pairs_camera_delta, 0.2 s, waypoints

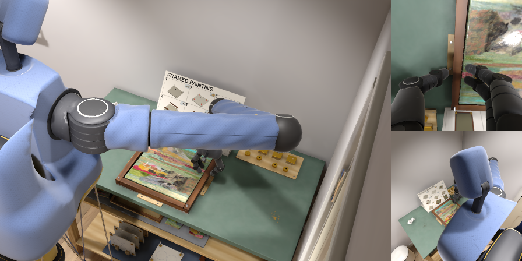R 50 175 1970, -7 71 70, -90 -34 26, 35, tips 0 -29 176, 15 28 178, -15 28 178. Base. Camera 1571, 5 -72 -70

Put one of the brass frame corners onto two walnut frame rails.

position x=+2 y=-17 z=-17 rotation rx=-0.1 ry=+0.0 rz=+0.0 grip=-1 thumb thumb_x=+0 thumb_y=+0 thumb_z=+0 middle middle_x=+0 middle_y=+0 middle_z=+0 | base forward=+0 left=+0 turn_left=+0.0
